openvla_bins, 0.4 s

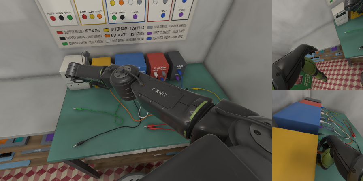R -152 -39 741, 4 27 96, 100 7 -6, 5, tips 10 32 106, 19 58 108, 6 45 62, -10 43 56, -22 41 51. L -435 179 263, 0 65 76, 49 66 -57, 96, tips 15 12 123, 21 -106 124, 4 -106 125, -13 -107 122, -28 -104 102. Base. Head -29 50. Camera 576, 0 -65 -76

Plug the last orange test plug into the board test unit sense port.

128 127 125 128 128 128 26 132 129 129 127 129 128 128 127 135 128 127 132 128 127 131 128 128 128 128 128 128 255 128 128 128 128 128 128 128 128 128 128 128 128 128 128 128 128 128 128 128 128
